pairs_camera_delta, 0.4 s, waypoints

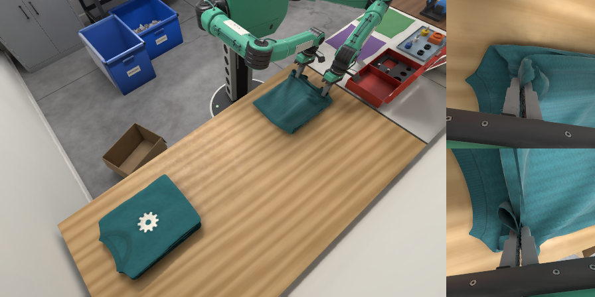R 397 -388 1398, -16 66 73, -76 40 -52, 4. L 506 -276 1320, -17 65 74, -76 39 -51, 4. Base. Camera 1900, -7 -51 -86

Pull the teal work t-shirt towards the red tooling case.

R: position x=+1 y=+0 z=+2 rotation rx=-0.1 ry=-0.1 rz=+0.0 grip=-4 | L: position x=+1 y=+0 z=+2 rotation rx=-0.4 ry=+0.0 rz=+0.0 grip=-4 | base forward=+0 left=+0 turn_left=+0.0
